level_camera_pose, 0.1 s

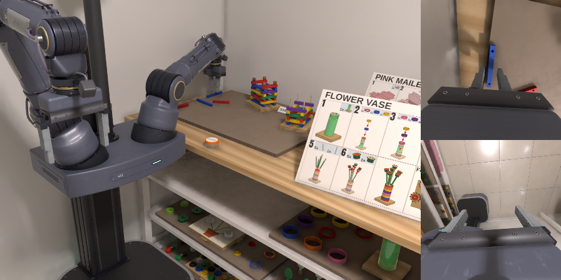R -269 337 746, 0 100 0, -71 0 -70, 110. L 23 557 1963, 0 100 0, 74 0 -67, 28. Base. Camera 1426, 0 39 92, 100 0 0
R433584437500600500429500430110 L506639741500600500574500433028 B500500500

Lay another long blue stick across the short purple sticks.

L506643741500600500574501433029
